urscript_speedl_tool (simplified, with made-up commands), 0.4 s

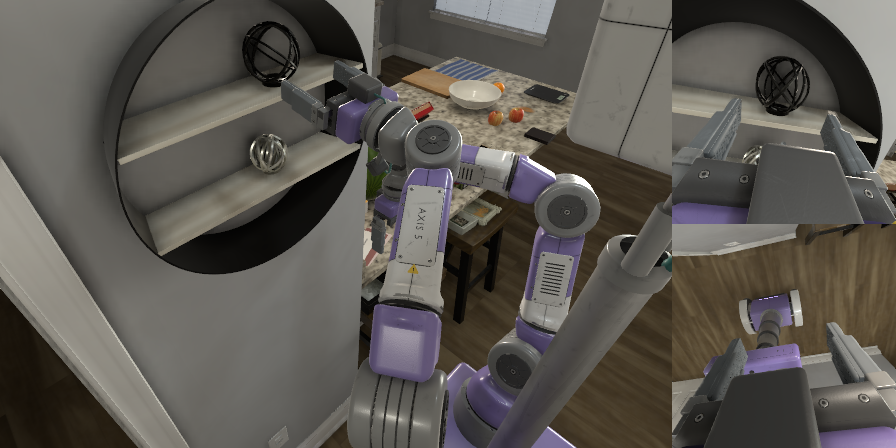R 124 659 690, 0 100 0, 72 0 69, 94. L -33 258 607, -69 -14 71, 72 0 69, 94. Camera 2006, -1 67 74, 100 1 0

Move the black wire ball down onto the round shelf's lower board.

right: speedl(in_tool([0.000, 0.000, -0.064, 0.00, 0.00, 0.00]), a=5)
right: rq_move(0)
left: speedl(in_tool([0.062, 0.000, 0.009, 0.00, 0.00, 0.00]), a=5)
left: rq_move(0)
